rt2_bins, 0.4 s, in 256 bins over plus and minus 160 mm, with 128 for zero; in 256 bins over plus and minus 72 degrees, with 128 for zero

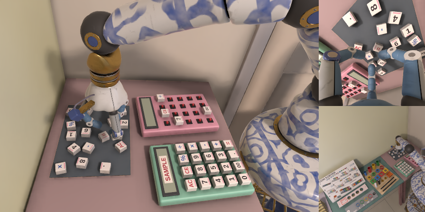R 593 -25 56, -1 0 -100, 38 -92 0, 32, tips 0 -24 133, 21 12 132, -21 12 132. Base. Camera 561 385 505, -16 -73 -67, -99 11 11

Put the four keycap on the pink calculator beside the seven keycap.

0 179 143 117 128 128 123 199 128 128 128 128 128 128 128 128 128 128 128 128
